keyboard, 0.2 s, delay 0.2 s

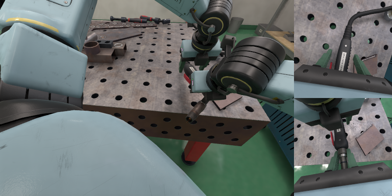R 170 281 313, 4 77 63, 100 -6 0, 24. L 169 289 433, 4 93 36, 100 -4 1, 68. Camera 385, 0 72 69, 100 0 0

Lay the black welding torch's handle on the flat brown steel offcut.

R> x24 L> a5 r22 w7
